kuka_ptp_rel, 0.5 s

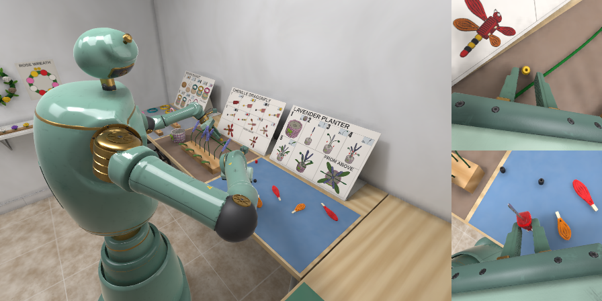R joints 81 53 -95 123 -138 53 9, 463 -113 100, 35 49 -80, 82 -57 1, 19. L joints 27 40 -2 80 87 -82 -18, 572 408 32, 52 -35 -78, -56 -83 0, 28. Torso joints 295. Base. Camera 134 -782 688, 32 79 -51, 92 -39 -2

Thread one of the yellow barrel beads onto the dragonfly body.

R: PTP_REL {A1 0.00, A2 0.00, A3 0.01, A4 0.07, A5 -0.09, A6 0.06, A7 0.06}
R: GRIP(0.5)
L: PTP_REL {A1 2.83, A2 -2.76, A3 -1.76, A4 -4.85, A5 -2.58, A6 2.23, A7 -2.99}
